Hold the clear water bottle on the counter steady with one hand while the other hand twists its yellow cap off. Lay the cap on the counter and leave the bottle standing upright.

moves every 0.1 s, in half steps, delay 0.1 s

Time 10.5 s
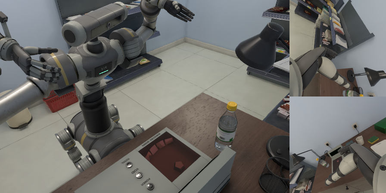C535 R432559387587531538532524408081t513490603i518589604m503590605r489590602l476588586e351609373 L545561503544521413424457451081t513510603i518411604m503411605r489410602l476412586e501601582

hold
Lm500501500
Li498500500m500516499r500509501l500502501
Li496500500m500537488r500536496l502520506
Li496500500m501547468r502554473l505545497
Li497500500m502536463r502544457l506552473
Lm501516473r502521462l504533460
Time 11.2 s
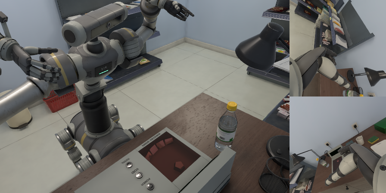C535 R432559387587531538532524408081t513490603i518589604m503590605r489590602l476588586e351609373 L545561503544521413424457451062t513510603i514411604m504459577r491463578l481457583e501601582

Lm501504488l501511468
Lm500501494l500500488
Lm500500496r500499495l500500496
R514506498502500500500 L505506486500506498500t500497501i500503501m500500497l501499498
R534512497505502497500 L514516465501514496500t500493501i500507501
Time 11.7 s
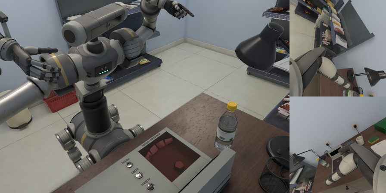C535 R433559387587531538532524408081t513490603i518589604m503590605r489590602l476588586e350609373 L545561502542521412423457453060t513510603i513412604m505463563r491466556l482468551e502601581

R557520496509504494500 L525526444502522493500t500490501i500510501
R573526494511506493500 L529532429502530491500t500489500i500510500
R577528495511506495500e478458512 L527532427501532489500t500490500
R567526495511504495500e501470498 L521528437499528490500t500496500i500506500
R561524495509504496500e540500469 L521526443500526492500t500496500
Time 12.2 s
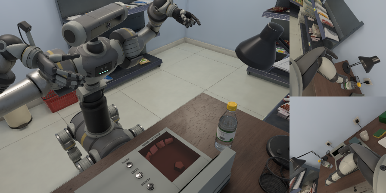C535 R450565385590524537529530409081t513490603i518589604m503590605r489590602l476588586e348603374 L551568486523520405411464472040t513496604i513424605m505463562r491466555l482467550e506603580

R571528494509504496500e576520450 L521528439502528491500t500489500i500512500m500500499r500500499l500500499
R581532496509506496500 L524532432501532489500t500499500i500502500m501500500r500501500l500501500
R584532497510506498500 L522530432501534489500t500501500i500498500m500500501
R582532498510506499500 L519530437501534489500m500500501r500500501
R581536496508506500500 L517532438501534489500
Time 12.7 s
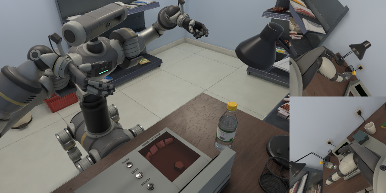C535 R472574384592517535526538411081t513490603i518589604m503590605r489590602l476588586e373608361 L556577467493521402403474502035t513493605i513428605m505463563r492467555l482468550e516602575

R581536496508506500500 L515530438501534489500l500499500
R580534498506506500500 L512528443501534489500e543494468
R580536498505504503500 L511526446501534489500e543498468
R582538498503504505500 L509526448501534489500
R580538498501504506500 L506526449501534489500
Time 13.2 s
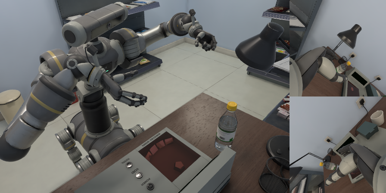C535 R493583383593517532522544413081t513490603i518589604m503590605r489590602l476588586e392614358 L558584452466524409406482530036t513494605i513427605m505463563r492466556l482467550e525601569

R579538500498504507500e563504503 L503524454501534489500
R578540499496504507500e559500505 L501524454501534489500
R577540501494502508500 L499524457501534487500
R577544501492500508500 L498524459503534487500
R577544501487500507500 L495522464503534489500
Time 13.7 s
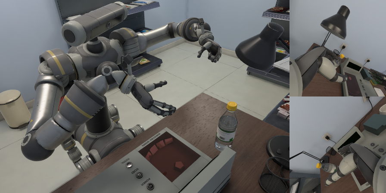C535 R517595383592526529517541410081t513490603i518589604m503590605r489590602l476588586e414617359 L558592439439531427421492561036t513494605i513427605m505463563r492466556l482467550e538598556

R575544503484500508500 L492520467501534489500
R572544506478498510500 L490520468501534487500
R569546505476496510500 L486520470501536487500
R563546504473494507500 L483518473501536489500
R555544506470494506500 L483516475501534489500
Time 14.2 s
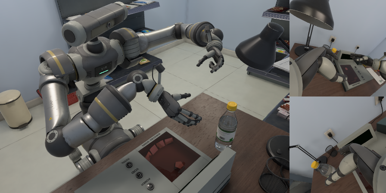C535 R536608384589539525517523404081t513490603i518589604m503590605r489590602l476588586e429618364 L554598431422539451446498584036t513494605i513427605m505463563r492466556l482467550e546596544

R545540507472494505500 L482514480501532489500
R537534507474492505500 L480514485501530489500
R527526508478492502500 L482512488502526491500
R517518504484496500500 L485508491500520494500
R511512503490498501500 L493504496501510498500
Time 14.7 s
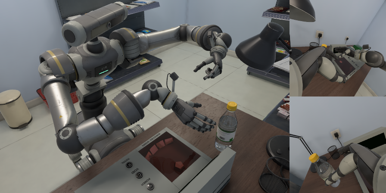C535 R546617385586547520522501403081t513490603i518589604m503590605r489590602l476588586e434619367 L549601428416546472469501595036t513494605i513427605m505463563r492466556l482467550e551595534

L498502499
L500500500500500500500
hold
R502502500t500501500i500499500m500499500r500499500l500499501
R522512505t500504501i500496501m500495500r500495500l500497502 L500500500
R546524511t500504501i500495501
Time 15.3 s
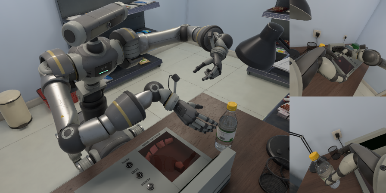C535 R548619386586547520523500403081t513491604i518587605m503588605r490588602l476587586e436620368 L548601428416547474470500595036t513494605i513427605m505463563r492466556l482467550e552595534

R566536516t500506501m500499500
R575540518t500502500m500498500r500499500l500499501e557488531
R570536517e554468525 Le500492500
R557528512t500499500e544470526
R531518509e525484516
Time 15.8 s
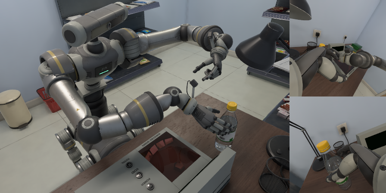C535 R566628390586547520523500403077t513495604i518584605m503584605r490585602l476584588e450616376 L549601428416547474470500595036t513494605i513427605m505463563r492466556l482467550e551594534

R509506504
hold
hold
hold
hold
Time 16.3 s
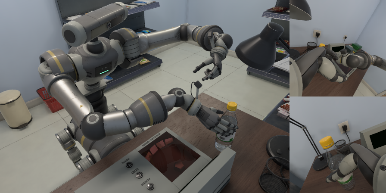C535 R568629390586547520523500403077t513495604i518584605m503584605r490585602l476584588e452616376 L549601428416547474470500595036t513494605i513427605m505463563r492466556l482467550e551594534

Rt500503500i500497500m500497500r500497500l500499500
Rt500507500i500494500m500493500r500494500l500497502 L502502500
Rt500510500i500491500m500490500r500491500l500494503 L504502501
R500500500t500511500i500490500m500501500r500489500l501494503 L504502501
Rt500511500i500489500m500503500r500489500l501493503 L504502501
Rt500511500i500497500l501492501 L504502501
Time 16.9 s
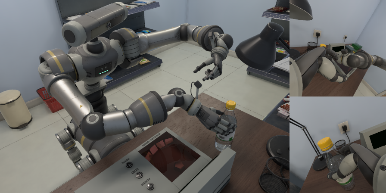C535 R567629390586547520523500403059t513505605i518574605m503579605r490575602l477578591e451616376 L549602428416547474470500595036t513494605i513427605m505463563r492466556l482467550e551595534

Rt500517499i500493500m500492500r500498500l500495501 L504502501
Rt502535493i499484499m500486499r500496500 L504502501
Rt503546484i499475496m500483498r500493500 L504500501
Rt503544485i499474496r501492500 L504500501
R500494500t503544483i499471494m500483498r501491500l500498500
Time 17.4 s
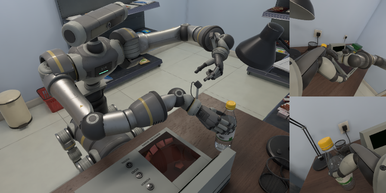C535 R567629390586547520523499403051t514511605i518573606m503576605r489575602l477572592e451616376 L551602428416547474470500595036t513494605i513427605m505463563r492466556l482467550e552595534

R500488502l500496500 L502502501
R495484505502494500500l500497500
R487484514500486500500
R469488531500482500500t503546480i499472493m502478496r501491499l500499500
R455486549500480500500t502543483i499474494m502480497r501492499l500496500
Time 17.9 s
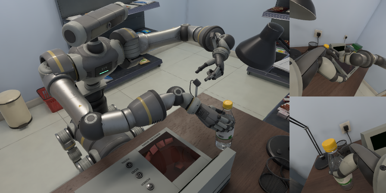C535 R566627392585547524527500404047t514512605i518569605m502575605r489574602l477569592e450614375 L551602428416547474470500595036t513494605i513427605m505463563r492466556l482467550e552595534

R448488555500480500500t502540485i499476495m502481497l500495500
R448492555500482500500t501538487i500479495m502483497
R448498557500484500500t500534490i500481497m502485498l500499500
R449500559500484500500t499532491i499483497m502486498
R448500557500484500500t499530492i499485497m502487498r501494500
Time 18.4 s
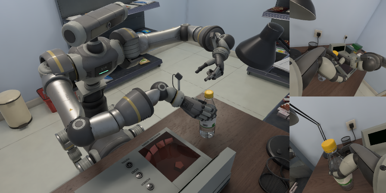C535 R551625408579547539545500411048t513510605i518567605m502574606r489573602l477566592e441616369 L551602428416547474470500595036t513494605i513427605m505463563r492466556l482467550e552595534

R450500554500484500500t500528493i499487498
R453504551500482500500t501529493m502488498r501495500l501500500e481502490
R460508545500480500500t503536490i499484497m502486498r501494500l500499500e481500490
R473508530500482500500t504543486i499480496m501484498r501493499e482500492
R486506516502486500500t504546483i499478495m501483497e486502493
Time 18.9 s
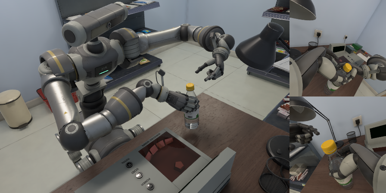C535 R539626423571547552559500419048t512509604i518567605m503574606r489573602l477567592e435617366 L551602428416547474470500595036t513494605i513427605m505463563r492466556l482467550e552595534

R493508506502492500500r501492499e491504496
R498512500t504544484
R500516500t504543485i499479495
R500518500t503542485i499480495m502484497
R500518498t502540487i498481496m501485497r500493500
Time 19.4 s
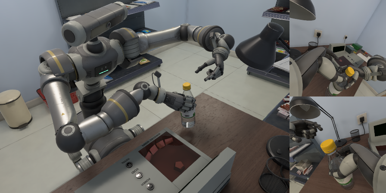C535 R537628424569546556563499423047t514510605i519566605m503573605r490573602l477566592e434618366 L551602429416547474470500595036t513494605i513427605m505463563r492466556l482467550e551595534

Rt501539488
Rt499538488
Ri498481496
R500516502t500543485i498478495m501484497l500499500
R504516501t501548480i498475493m501482496r500492500l501498500
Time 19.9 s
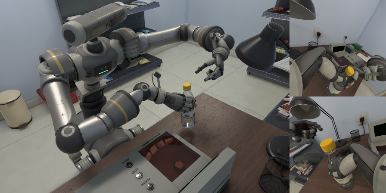C535 R537628424569546556563499423048t515510605i519567605m504573605r490573602l477566592e434618366 L551603428416547474470500595036t513494605i513427605m505463563r492466556l482467550e552595533

R511516501t501549479i497474493
R515514500
R513512501r500492499
R506510500
R502508500
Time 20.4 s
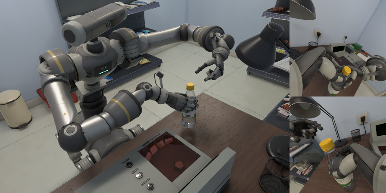C535 R540628424569546556563500423047t516511605i518567605m504573605r490572602l477566592e436618367 L551603428416547474470500595036t513494605i513427605m505463563r492466556l482467550e552595534

hold
hold
L493506496t500497500i500504500
L484514494t500495500i500506500m500500499r500500499
Rt499548479m501482497r501492500 L477520491t501480498i501520498m500500498r500500498l500500498
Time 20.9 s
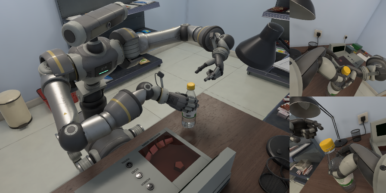C535 R540628424569547556563500423047t515511605i518567605m503573605r490572602l477565592e436618367 L550603428416547474470500595034t513493605i513429605m505463563r492466556l482467550e551595534

L473522490t500499500i500501500m500500499r500500499l500501500
L468520490t499502500m500500501
L468520490i499491501m500500501r500500501l501500501
L475518490t500503500
L482512492t500501500
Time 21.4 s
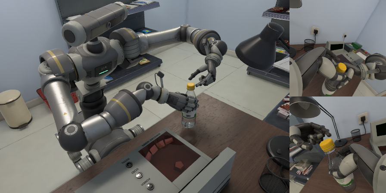C535 R540628424569547556563500423047t515511604i518567605m503573605r490572602l477565592e436618367 L542609425416547474470500595029t512489604i513432605m505463562r492466555l482467550e551596534

L491506496
hold
Rt498548479i499474493l502498500
hold
hold
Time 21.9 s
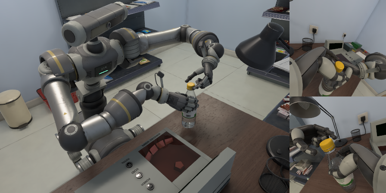C535 R540628424569547556563500423047t515511604i518567605m503573605r490572602l477566592e436618367 L540610425416547474470500595029t512490604i513432606m505463562r492466555l482467550e551596534

hold
hold
Rt498547480l501499500
hold
hold
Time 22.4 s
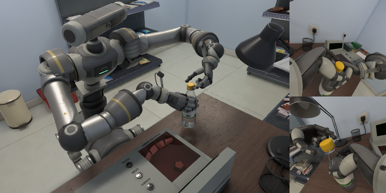C535 R540628424569547556563500423047t514511604i518567605m503573605r490572602l477566592e436618367 L540610425416547474470500595029t512490604i513432606m505463562r492466555l482467550e551596534

L501502498t500496500i500503500
L503504497t500495500i500505500
Lt500495500
Lt500496500i500505500
Rt497547480 Lt500496500i500506500
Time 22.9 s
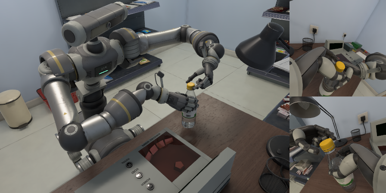C535 R540628424569546556563500423047t514511604i518567605m503573605r490572602l477566592e436618367 L540610424416547474470500595023t513485605i513436606m505463562r492466555l482467550e551597534

Lt500496500i500506500
Lt500496500i500504500
Lt500496500i500501500
Lt500498500
Lt501484496i502519495m500500499r500500499l500500499
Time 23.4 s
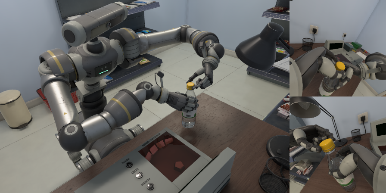C535 R540628424569546556563500423047t514511604i518567605m503573605r490572602l477566592e436618367 L540610424416547474470500595017t513481605i513439606m505463562r492466555l482467550e551597534

Lt503468487i506535484m500500497r500500497l500500498
Lt506458477i509544473
Li509542474m500500497l501500498
R501510498 Lt506458477i509542474m500500497r500500498l501500498
R501510498498500500500 L500500500500498500500r500500498
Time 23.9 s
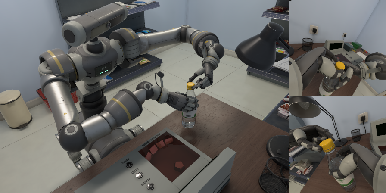C535 R540628424569546556563500422047t514511604i518567605m503573605r490572602l477566592e436618367 L540610424416547474470500595013t513478604i512441605m505463559r492466553l482467548e551597534

L500500502500488500500t505461478i509545473m500500497r500500498l500500498
L500500502500478500500
L499500502502470500500m500500498r500500498l500500498
L499502504502464500500t506462479m500500498r500500498
L499502504500462500500
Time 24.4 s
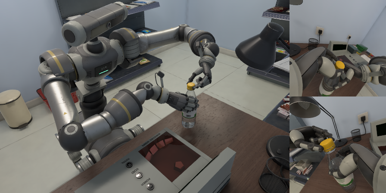C535 R540628424568547556564500423047t514511604i518567605m503573605r490572602l477566592e436617367 L540610425422547459453499588011t511475603i513439605m505463555r492466550l482467545e548597541

Rt496547480m502481496l502498500 L499502504500464500500
L499502502500462500500t508464480i509548471m500499499r500499499l500499499
L499502502500462500500
L499502502500462498500t509465481i508548472m500499499
L500502500498462499500
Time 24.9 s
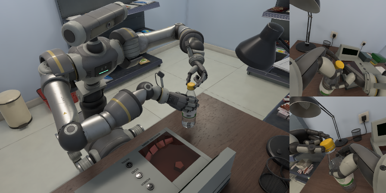C535 R540628424568546557564501423047t513511604i518567605m503573606r490573602l477567592e436617367 L539610425437547438429499571011t510473603i513437606m505462553r492466548l482466544e545597547

L502502500498474500500i509549471r500499499l500499499
hold
hold
L502500500
R500510498 Lt505472487i507539483r499499500
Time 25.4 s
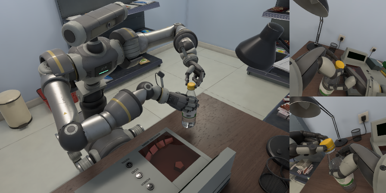C535 R540628424568547557564501423047t513511604i518567605m503573606r490573602l477566592e436617367 L540610425450547427418500557012t512475603i512438605m505462553r492465547l482465543e544598549

Lt502490497i502515497r500499500
Lt500500499i500499500r500501500
Lt500499500r500501500
Lt500499500i500498500
Li500499500
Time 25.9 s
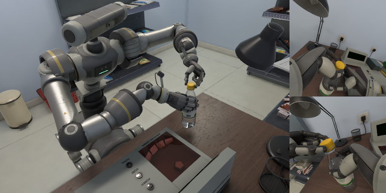C535 R540628424568547556564500423047t513511604i518567605m503573606r490573602l477566592e436617367 L540610425450547427418500557016t512478604i512437605m505462553r492465547l482465543e544598549

Lt500501499i500497500
Lt501507500i500493500m500501503r500500502l500501502
Lt501514500i500492500m500500505r500500503l500501503
Rm502481496l500498500 Lt501512501i500495500m500500505r500501503l501502503
Lt500506501i500499500m500500505r500501505l501501504
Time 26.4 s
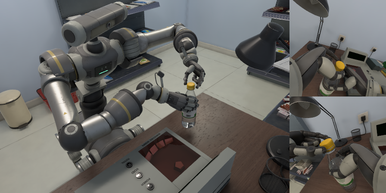C535 R540628424568547556564500423047t513511604i518567605m503573606r490573602l477566592e436617367 L540610425450547427418500557028t513487604i512429605m505463556r492465550l482466545e544598549

Li500502500m500501504l500500503
Lt500499500i500503500m500501504r500500503l500500503
Lr500500502
L502500500501500498500
Rl502497500 L500500500508504492500r500500501l500500501
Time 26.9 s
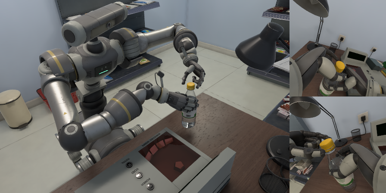C535 R540628424568547556563500423047t513511604i518567605m504573606r490573602l477566592e436617367 L540610425450547427418500557030t513490604i512431605m505464562r492466555l482467549e544598549

L500498498515508486500
L499496496520510480500
L499496496521510478500
L499498496523510478500
L501496496523510476500
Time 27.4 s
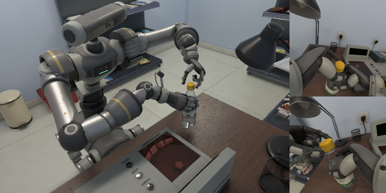C535 R540628424568547556563500423047t513511604i518567605m504573606r490573602l477566591e436617367 L539610425454566440423503563029t513490604i512432605m505464562r492466555l482467550e547595544

L499496494523510476500
L499498494523510478500
L499498494523510478500e513474472
L499498496521510478500
L499496496523510478500
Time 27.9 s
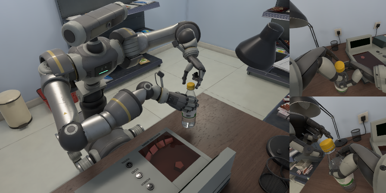C535 R540628424568547556563500423047t513511604i518567605m504573606r490573602l477566591e436617367 L539610425465584459429505571029t513490604i512432605m505464562r492466555l482467550e550591537

L497500495523510478500
L497498495523510476500
L499498494523510476500
L499498494523510478500
L497500495523510478500
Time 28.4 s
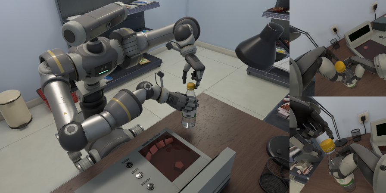C535 R540628424568547556563500423047t513511604i518567605m504573606r490573602l477566591e436617367 L539609424484597483439504579029t513490604i512432605m505464562r492466555l482467550e553583525

L497500497523510478500
L497500497519516479500
L499500496511540487500
L501502498505562495500
L502502500500552500500
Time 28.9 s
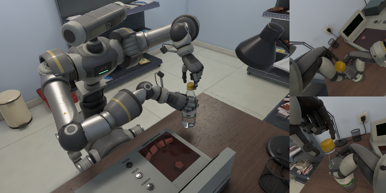C535 R540628424568547556563500423047t513511604i518567605m504573606r490573602l477566591e436617367 L539609424500600500461500592029t513490604i512432605m505464562r492466555l482467550e554582520

L502500500498530500500e497502513
L501500498500520500500
L500500500500518500500
L500502500500518500500
L502500500500518500500
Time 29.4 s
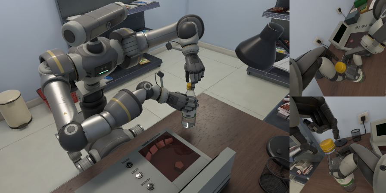C535 R540628424568547556563500423047t513511604i518567605m504573606r490572602l477566591e436617367 L539609424500600500487500599029t513490604i512432605m505464562r492466555l482467550e554583522

L501500498500518502500
L502502500500518500500
L502502500500518500500
L500500498500518500500e506522490
L498500499500518500500e512552481
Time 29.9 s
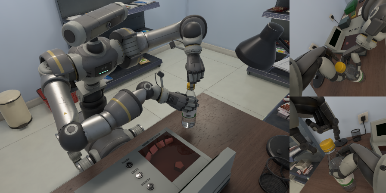C535 R540628424568547556563500423047t513511604i518567605m504573606r490573602l477566591e436617367 L539609424500600500505500600029t513490604i512432605m505464562r492466555l482467550e554586521

L502504500500512502500e510550483
hold
hold
hold
L502504501t500499500i500501500e502520493
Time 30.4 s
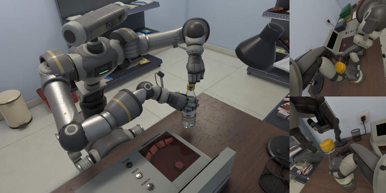C535 R540628424568547556563500423047t513511604i518567605m504573606r490572602l477566591e436617367 L539609424500600500512500599029t513490604i512432605m505464562r492466555l482467550e556592519

L506506500t500496500i500504500e505540486
Lt500492500i500508500e502526493
L502502500t500490500i500510500
Lt500489500i500511500
Lt500490500i500504500
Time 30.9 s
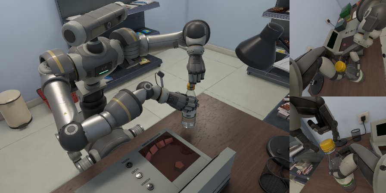C535 R540628424568547556563500423047t513511604i518567605m504573606r490572602l477566591e436617367 L539610424499600500512500599019t513483604i512438606m505464562r492466555l482467550e556597518

L502502500t500497499i501507498
L502502500500496500500t501489496i503516495m500500498r500500498l500500498
L502502500500470500500t502481493i504525491m500500497l501500498
L500500500502440500500t502480493r500500497
L500500500502418500500t502478493i503524492m500500497l501499498
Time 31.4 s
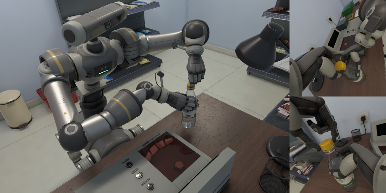C535 R540628424568547556564500423047t513511604i518567605m504573606r490572602l477566591e436617367 L540610424500600500502500600014t512479604i513441605m505463561r492466554l482467548e556596518

Rt498547481i499475493m501482496 L500500500500406500500t503479493m500500497r500500498
L502500500500400500500r500500498l500500498
L501500498500398500500m500500497r500500498l500500498
L500500498500398500500e500454426
Rt497546482i498476494 L500500498500398500500t503478493m500500498r500500498l500500498e491424434
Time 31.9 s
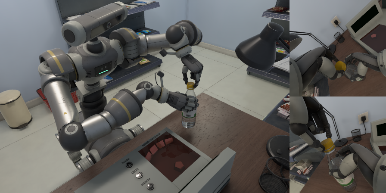C535 R540628425568547556564500423047t513510604i518567605m504573605r490572602l477566591e436617367 L539610424499600500419500558014t512479604i512442605m506463556r492466550l482466545e557589503

L500500500502398500500m500500498r500500498e480406437
L500500500502398500500e468398440
L502500500500398500500e459398444
L502500500500398500500t502478493m500499499r500499499l500499499e453408446
L502500500500398500500e454426450
